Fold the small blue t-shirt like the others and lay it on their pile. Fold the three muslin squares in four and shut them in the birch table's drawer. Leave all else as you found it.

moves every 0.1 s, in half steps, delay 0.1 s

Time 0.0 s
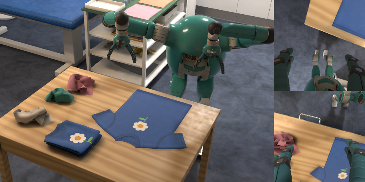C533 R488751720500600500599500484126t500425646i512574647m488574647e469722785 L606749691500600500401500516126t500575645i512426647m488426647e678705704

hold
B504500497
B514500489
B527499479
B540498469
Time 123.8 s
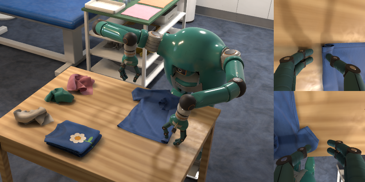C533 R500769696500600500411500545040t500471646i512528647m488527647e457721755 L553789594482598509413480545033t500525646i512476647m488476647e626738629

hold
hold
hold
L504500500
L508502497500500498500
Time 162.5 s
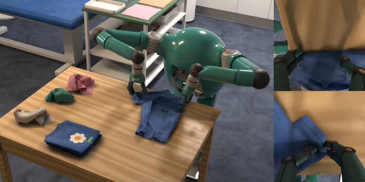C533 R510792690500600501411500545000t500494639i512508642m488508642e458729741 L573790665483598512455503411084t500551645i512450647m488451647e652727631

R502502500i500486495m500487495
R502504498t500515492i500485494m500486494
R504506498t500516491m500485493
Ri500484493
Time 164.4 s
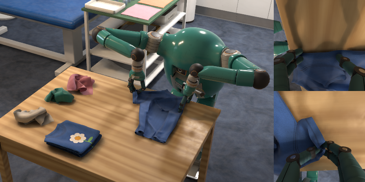C533 R510786692500600500411500545000t500495641i512507645m488507644e458727744 L573790665483598512455503411084t500551646i512450647m488451647e652727631

R502456504502500504500m500482491
R510456499503500506500i500481491
R518456496503500506500
R520458494503500506500m500481491
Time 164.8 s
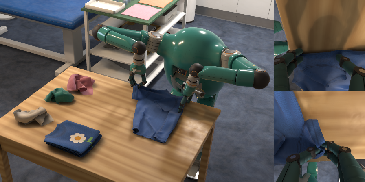C533 R512777692497600501411497546000t500495642i512507645m488507645e459723742 L573790665483598512455503411084t500551646i512450647m488451647e652727631

R521460492504500506500t500520488i500481490
R523466492504500506500
R525472490503500506500e519476466
R527474488503500506500m500481490 L500502502
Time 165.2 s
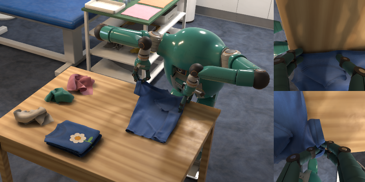C533 R516769691493600504411492545000t500495642i512507645m488507645e463718734 L573790665483598512455503411084t500551646i512450647m488451647e652727631

R531476485504500506500 L500504502
R535478485504500506500
R537480483503500506500 L500504500
R540482480503500506500
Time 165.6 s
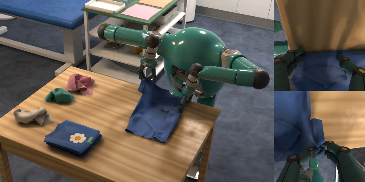C533 R523764687488599506412487545000t500495642i512507645m488507645e469715724 L573790665483598512455503411084t500551646i512450647m488451647e652727631

R540486480503500506500
R533492485502500504500
R523496488500500504500
R511498493500500502500
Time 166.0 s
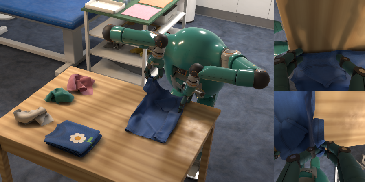C533 R531762684485599508412483545000t500495642i512507645m488507645e476712716 L573790665483598512455503411084t500551646i512450647m488451647e652727631

hold
hold
hold
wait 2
L500496500
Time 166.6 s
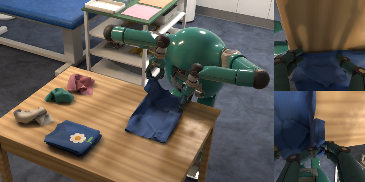C533 R531762684485599508412483545000t500495642i512507645m488507645e476712716 L573790665483598512455503411084t500551646i512450647m488451647e652727631

R502498498 L500490500
R508498497 L502480500
R512498495 L502470500t500498500i500502500m500502500
R514500495 L506466496t500490500i500507500m500507500
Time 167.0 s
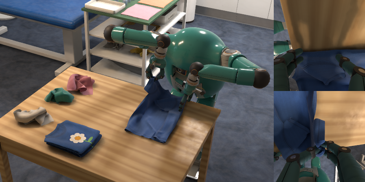C533 R532762683485599508412483545000t500495642i512507645m488507645e477712714 L573786665483598513455504411083t500550646i512451647m488451647e653726631

R517502492502500502500e519492484 L511468491498500500500t500497500i500502500m500502500
R523504490502500504500 L521468482t500501500
R527504488503500506500 L530466471498502498500t500494500i500506500m500506500
R531506485503500506500 L537468463496502498500t500500499i500503500m500503500
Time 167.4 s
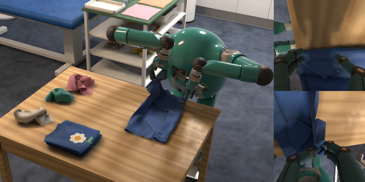C533 R536762682483598509413481544000t500495642i512507645m488507645e480711712 L577780662483598512455503411076t500547646i512453647m488454647e657724633

R533510485502500504500 L541470458496500498500t500498500i500504500m500504500
R533510485502500504500 L543474458t500496500i500505500m500505500
R533512483500500504500 L543480458498500498500
R535516483501500506500 L541484458t500495500i500505500m500505500e546492522
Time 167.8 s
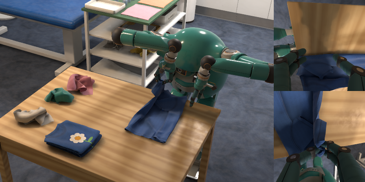C533 R544764678479597511413476544000t500495642i512507645m488507645e490711703 L587773652484598509455501411063t500541646i512460647m488461647e670723637

R537520485503500506500 L539486461t500495500i500505500m500505500e542492523
R537526485504500506500 L539488461t500495500i500505500m500505500e536502519
R537530483503500506500 L539492461t500495500i500505500m500505500e536504519
R531526485503500506500 L531496467t500495500i500505500m500506500e527502516
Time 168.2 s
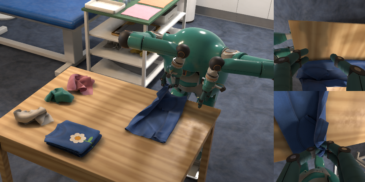C533 R552770674475596513415471543000t500495642i512507645m488507645e499712696 L595771644485598509455501411052t500535646i512466647m488466647e679722642

R521520490 L522498476t500495500i500506500m500506500e519504510
R512510495 L511500487t500496499i500504499m500504499
Lt500486496i500511497m500511497
R500500500 Lt500495499i500504499m500504499
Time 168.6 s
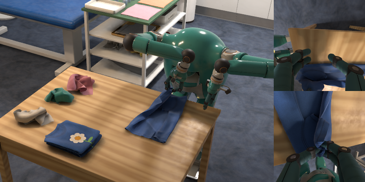C533 R555772673473595514415470543000t500495642i512507645m488507645e503714694 L598770640485598509455501411037t500527644i512473646m488474646e681723643

Lt500502501i500499501m500498501
hold
hold
Lm500499500
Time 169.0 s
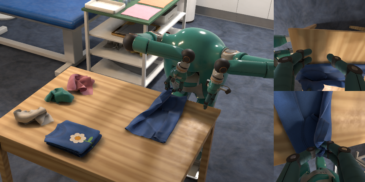C533 R555772673473595514415470543000t500495642i512507645m488507645e502714694 L598771640485598509455501411040t500529645i512472647m488472647e681723643

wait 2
R500506500500502502500
R498512500
R498518500498504504500
R498524498498506504500
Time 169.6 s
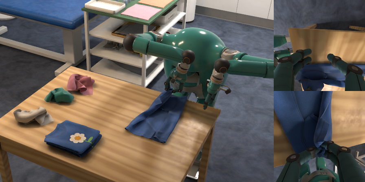C533 R554774673472595514416469545000t500495642i512507645m488507645e503715693 L598771640485598509455501411040t500529645i512472647m488472647e681723643

R500526498498508504500
R500526498498508504500
R500526498498506502500
R500526498498506502500e504506496
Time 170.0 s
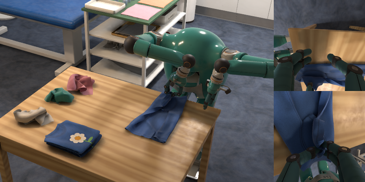C533 R554780673470594515420467550000t500495642i512507645m488507645e504717692 L598771640485598509455501411040t500529645i512472647m488472647e681723643

R500526498498506502500e504506496
R500526498498506502500e507510493
R502522498500506502500e505510494
R502514498
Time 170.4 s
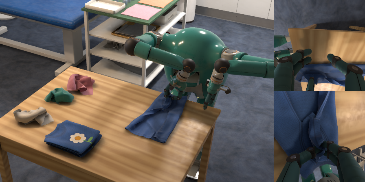C533 R554785672469594516423466554000t500495642i512507645m488507645e505719690 L598771640485598509455501411040t500529645i512472647m488472647e681723643

hold
R500504500
hold
hold
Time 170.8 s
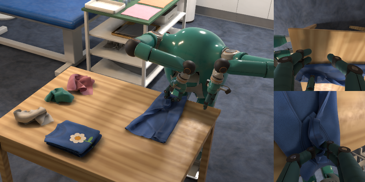C533 R555786672469594516423466554000t500495642i512507645m488507645e505719690 L598771640485598509455501411040t500529645i512472647m488472647e681722643

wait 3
R494500503498502496500
R487500507495502492500
R483502509493502487500
R483502509491500483500t500518489i500483491m500483491
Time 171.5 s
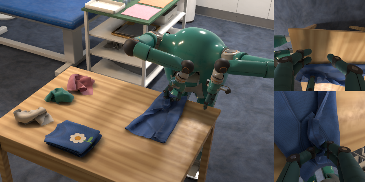C533 R553787673473595514422470555000t500495642i512507645m488507645e499720693 L598771640485598509455501411040t500529645i512472647m488472647e681722643

R489502507493500485500t500514493i500486494m500486494
R494500503495500490500t500512494i500488495m500488495
Rt500508496i500492496m500492496
R502500500500500498500t500497501i500501499m500501499
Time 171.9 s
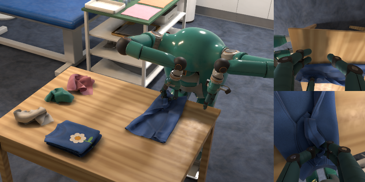C533 R551787674482598509420480557000t500494642i512507645m488507645e493720696 L598771640485598509455501411040t500529645i512472647m488472647e681722643

R502500500500500498500t500490503i500508501m500508501
R502500500498500496500t500489503i500508501
Rt500487503i500510502m500510502
R500496500498502496500t500494501i500506501m500506501
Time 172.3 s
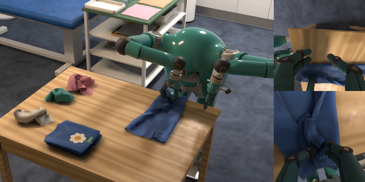C533 R551787674484598508420482557012t500485645i512514646m488514646e493721696 L598771640485598509455501411040t500529645i512472647m488472647e681722643

R498488498497506494500t500494500i500506500m500506500
R498476500495510492500t500497500m500504500
R498462500493512493500t500495500i500505500m500505500
R498454502493512493500m500504500
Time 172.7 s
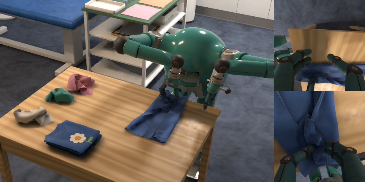C533 R551783674489599506422487561025t500478645i512521647m488520647e489719699 L598771640485598509455501411040t500529645i512472647m488472647e681722643

R498458502495510492500t500496500i500504500m500504500
R498468500497508494500t500498500
R498482500
hold
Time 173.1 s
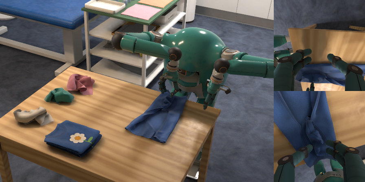C533 R551775674494600503426493567033t500474646i512525647m488525647e487716702 L598771640485598509455501411040t500529645i512472647m488472647e681722643

R500500500500500500500
hold
hold
R494498503500506498500t500499500i500501500m500501500 L494500504
R489498507498514496500t500496500i500503500m500503500 L485498509t500499500i500501500m500501500
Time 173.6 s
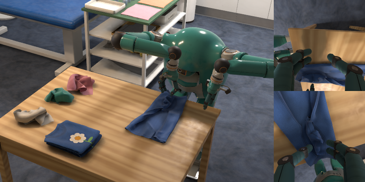C533 R550775674494600503427494568034t500474646i512525647m488525647e487716703 L598771641485598509455501411040t500529645i512472647m488472647e681722643

R483498509497524494500m500503500e474492526 L475498514500500502500t500496499i500504499m500503499
R479498512497530492500t500497500i500503500m500504500 L469498519t500498500i500502500m500502500
R477496514497530490500t500497500i500503500m500503500 L470498521t500495499i500504499m500504499
R479496514497530490500t500497500i500504500m500504500 L470500521500500502500t500500501i500501500m500501500
